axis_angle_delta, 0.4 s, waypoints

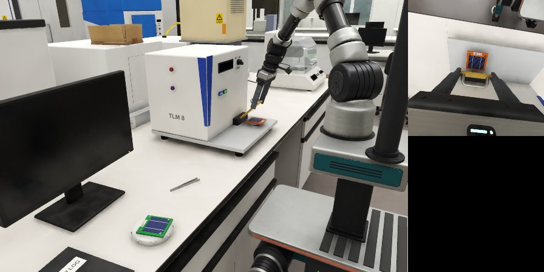R 456 -360 159, 28 1 -96, 0 100 1, 90. Camera -70 996 574, 49 -79 -37, -86 -52 -2

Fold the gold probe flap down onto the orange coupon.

position: -2.6 0.0 -5.6; rotation: -0.32 0.94 -0.08 1.6; gripper: 8.0
